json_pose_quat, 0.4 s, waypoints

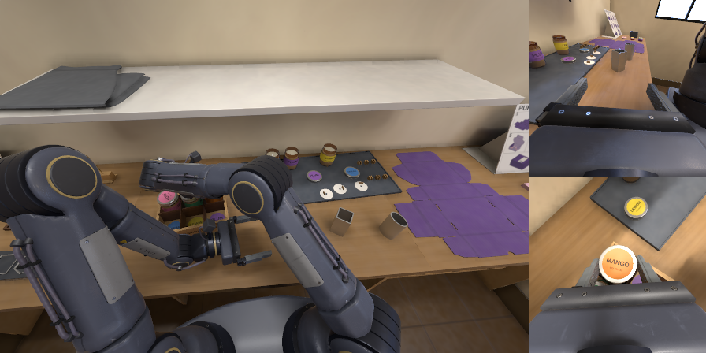R 523 125 101, 43 -43 -79, -71 -71 0, 66. L 318 -35 104, 15 -98 -14, -99 -15 0, 110. Base. Head -8 46. Camera 52 -9 635, 68 -9 -73, -13 -99 0
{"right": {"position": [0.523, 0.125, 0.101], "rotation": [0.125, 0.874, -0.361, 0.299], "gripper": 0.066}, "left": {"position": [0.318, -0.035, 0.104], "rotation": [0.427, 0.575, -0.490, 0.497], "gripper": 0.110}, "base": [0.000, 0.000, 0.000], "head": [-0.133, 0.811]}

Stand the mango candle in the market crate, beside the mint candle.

{"right": {"position": [0.523, 0.124, 0.095], "gripper": 0.079}, "left": {"rotation": [0.426, 0.575, -0.491, 0.497]}, "head": [-0.131, 0.811]}
